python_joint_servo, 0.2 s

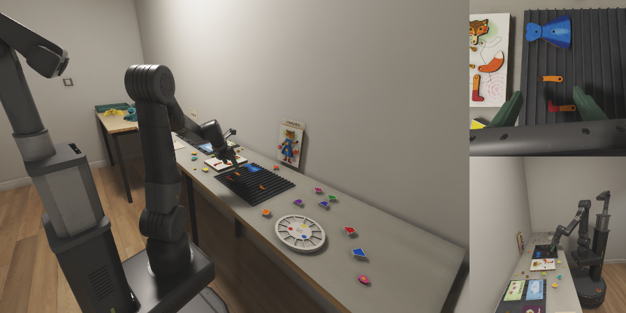R joints -30 13 109 -25 37 51, 487 113 881, 47 -3 -88, -7 -100 0, 76. Torso joints 278. Base. Camera -177 -565 1342, 65 64 -40, 70 -72 -1
arm.servo_j([-0.524, 0.223, 1.908, -0.441, 0.644, 0.896])
arm.gripper.move(0.076)
torso.move(0.278)
base.move(0.000, 0.000, 0.000)

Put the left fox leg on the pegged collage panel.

arm.servo_j([-0.500, 0.200, 2.009, -0.475, 0.570, 0.911])
